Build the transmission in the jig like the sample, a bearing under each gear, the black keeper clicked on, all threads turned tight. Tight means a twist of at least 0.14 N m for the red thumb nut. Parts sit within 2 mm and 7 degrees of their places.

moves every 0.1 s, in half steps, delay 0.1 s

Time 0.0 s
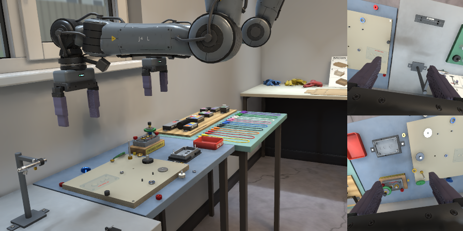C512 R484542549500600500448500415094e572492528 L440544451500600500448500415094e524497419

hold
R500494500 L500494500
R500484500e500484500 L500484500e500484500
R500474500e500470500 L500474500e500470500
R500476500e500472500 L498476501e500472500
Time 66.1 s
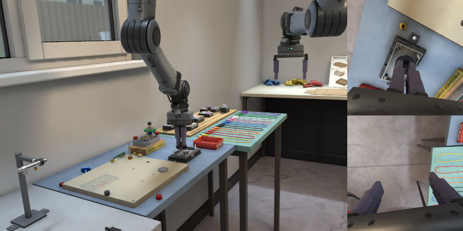C512 R616537566500600500408500540094e607487476 L506597553499600500404499529010e481492482

L497518499
hold
hold
hold
L500504500
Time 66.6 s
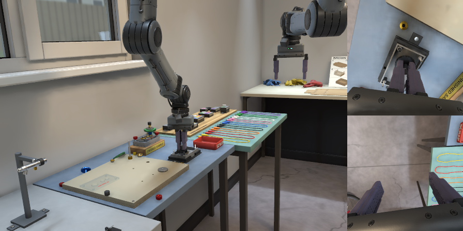C512 R616537566500600500408500540094e607487476 L506599553499600500404499529010e481492483

L500508500
L500506500
L500504500
L500506500
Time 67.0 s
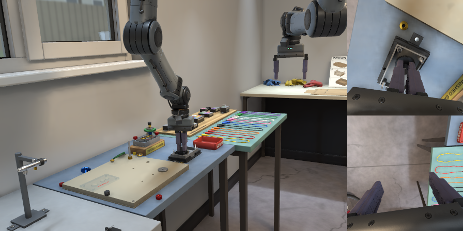C512 R616537566500600500408500540094e607487476 L506601553499600500404499529010e481492484

L500508500
L500508500
hold
L500502500
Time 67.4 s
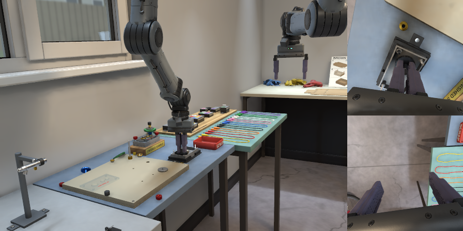C512 R616537566500600500408500540094e607487476 L506602553499600500404499529010e482492485

hold
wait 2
L501500502500500500510
L502500499500500500506
hold
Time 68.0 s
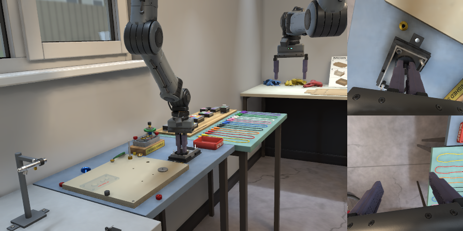C512 R616537566500600500408500540094e607487476 L506603553499600500404499529010e482492485

hold
hold
hold
L500492500
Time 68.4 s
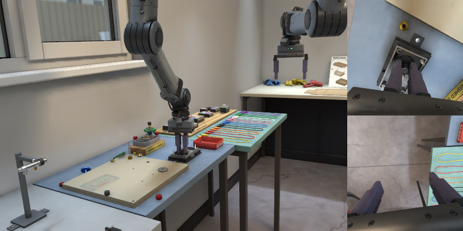C512 R616537566500600500408500540094e607487476 L506603552499600500404499529016e482492485

L500478500
L498462501
L496446500
L484440499500498500505
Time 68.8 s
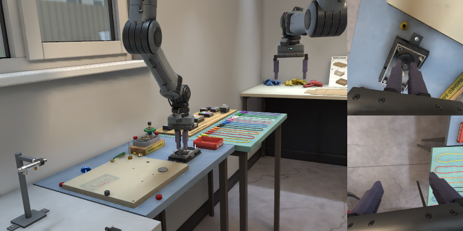C512 R616537566500600500408500540094e607487476 L506596552499600500404499529016e480491480

L465446496
L446456492500496500500
L427468490500496500500
L413480490498496501500
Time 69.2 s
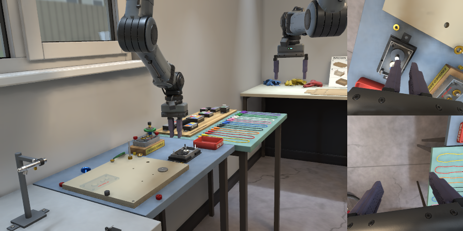C512 R616537566500600500408500540094e607487476 L496585551500600500404500526021e479489471

L405488489500494500500
L402492488500494500500
L401494487500496500500
L405494491500496500500
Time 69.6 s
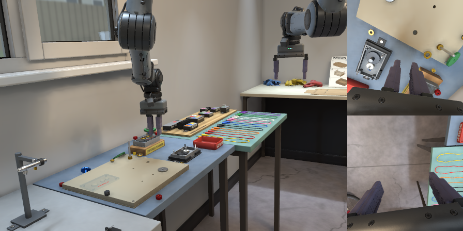C512 R616537566500600500408500540094e607487476 L475582548500600500403500523021e480488468

L410496491498496501500
L425500491
L448506493500498500500
L472506497
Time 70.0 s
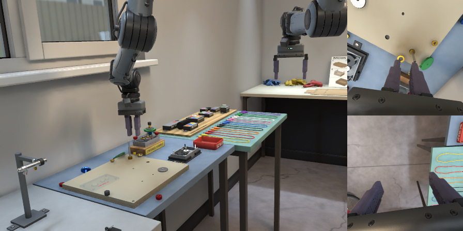C512 R616537566500600500408500540094e607487476 L457582546500600499402500521021e478489470

hold
L498502501
hold
hold
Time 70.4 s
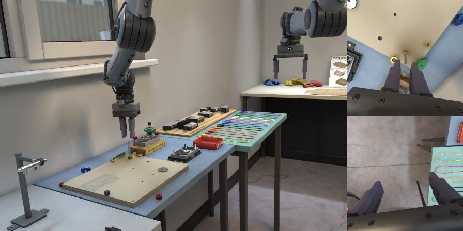C512 R616537566500600500408500540094e607487476 L455582546500600500402500520021e478489471

L500508500
L500518500
L500526500
L500530500
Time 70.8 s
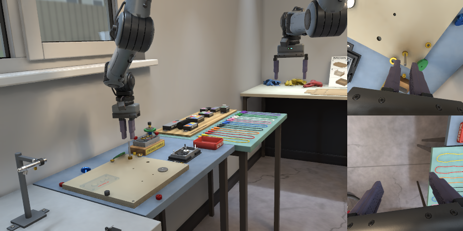C512 R616537566500600500408500540094e607487476 L455585546500600499402500520021e476489472

L500532500
L500530500
L500522500
L500514500
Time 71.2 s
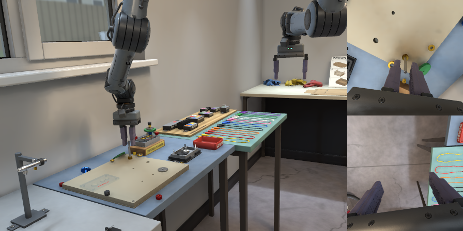C512 R616537566500600500408500540094e607487476 L454592546500600499402500520021e474489474

L500508500
L500504500
L500502500
hold
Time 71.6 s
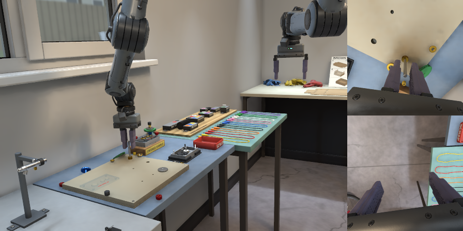C512 R616537566500600500408500540094e607487476 L455594546500600500402500520021e473489475

hold
L500500500500500500478
hold
hold
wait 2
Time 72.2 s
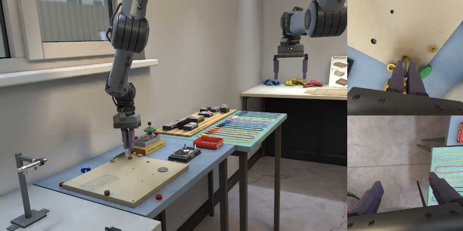C512 R616537566500600500408500540094e607487476 L455594546500600500402500520005e473489475

hold
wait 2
L500486500
L505470502
L525464506
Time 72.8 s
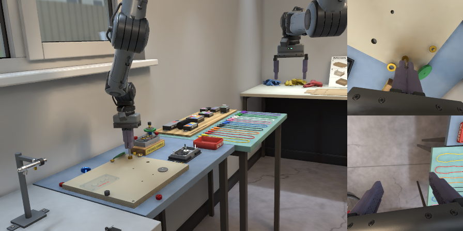C512 R616537566500600500408500540094e607487476 L455591546500600500402500520005e474489474

L548462513
L569468521
L584478525
L592484528
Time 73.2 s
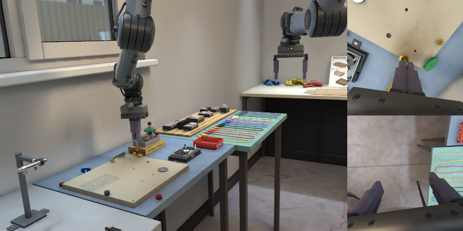C512 R616537566500600500408500540094e607487476 L467584550500600499402500520005e479489471

L594486527
L592488528
L592488528
L592488528
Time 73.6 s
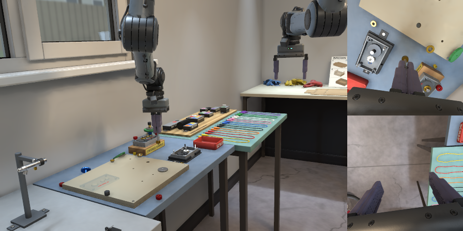C512 R616537566500600500408500540094e607487476 L488581556500600499402500520005e481490475

L590494527
L582504524
L569516521
L549534515
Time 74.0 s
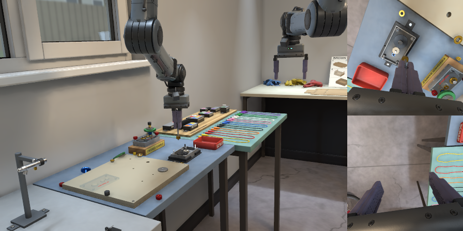C512 R616537566500600500408500540094e607487476 L507581562500600499402500520005e483492483

L530546508
L512544503
L504534500
L500518500
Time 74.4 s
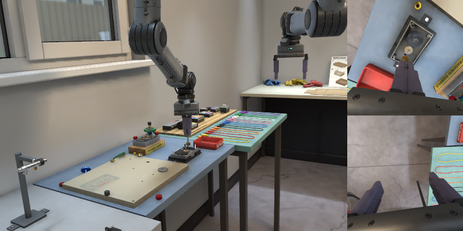C512 R616537566500600500408500540094e607487476 L512590563500600499402500520005e485493489

hold
hold
L500504500
L500508500
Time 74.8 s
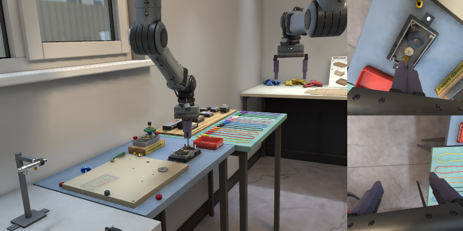C512 R616537566500600500408500540094e607487476 L512592563500600500402500520005e485493489

L498508501
L498506501
L500506500
L502508499
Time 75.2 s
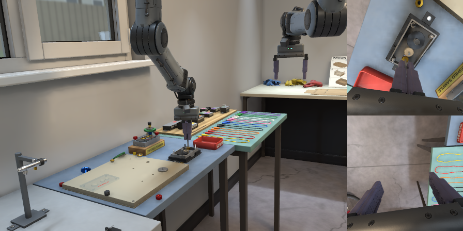C512 R616537566500600500408500540094e607487476 L512594563500600500402500520005e485493490

L500508500
hold
L500502500
hold
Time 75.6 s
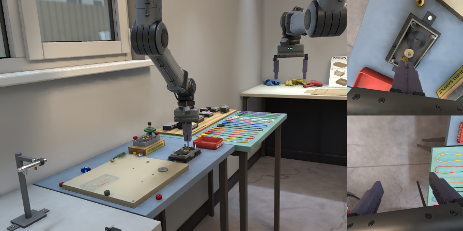C512 R616537566500600500408500540094e607487476 L512595564500600500402500520005e486493491

hold
hold
L500500500500500500510
L500500500500500500505
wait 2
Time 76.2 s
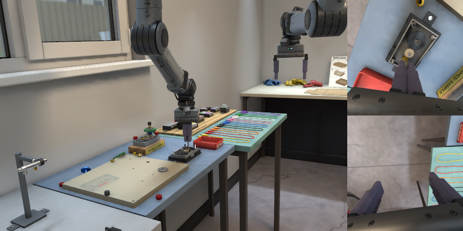C512 R616537566500600500408500540094e607487476 L512595563500600500402500520015e486493491

L500492500
L500478500
L500458500
L499440498
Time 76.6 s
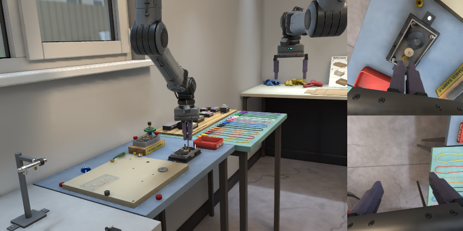C512 R616537566500600500408500540094e607487476 L512591563500600500402500520010e485493488

L493434494500502500540
L482440484500504500540
L469458471500504500540
L453478456500506500540
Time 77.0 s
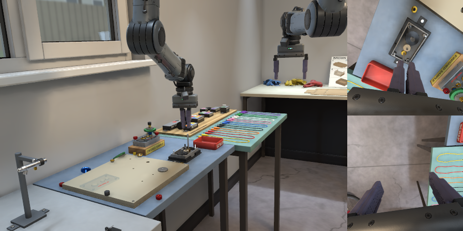C512 R616537566500600500408500540094e607487476 L510578561500600500402500522013e483491479

L440498442498510501540
L430514435498514501540
L428522435500514500500
L427524433500514500500
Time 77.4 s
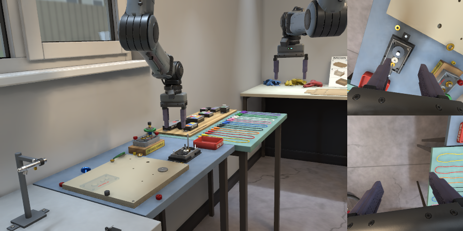C512 R616537566500600500408500540094e607487476 L496578548500600499405500530071e478487466

L428524430500514500500
L428524432500512500500
L428524432500512500500
L428524432500514500500
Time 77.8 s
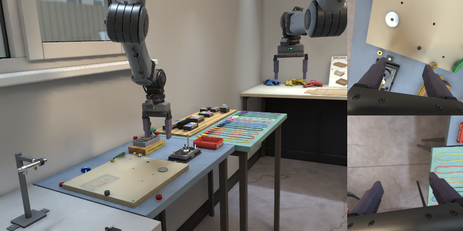C512 R616537566500600500408500540094e607487476 L480583533500600500408500540075e472482455

L427524433500514500500
L428524435501512502500
L428524432500512500500
L428524432500514500500
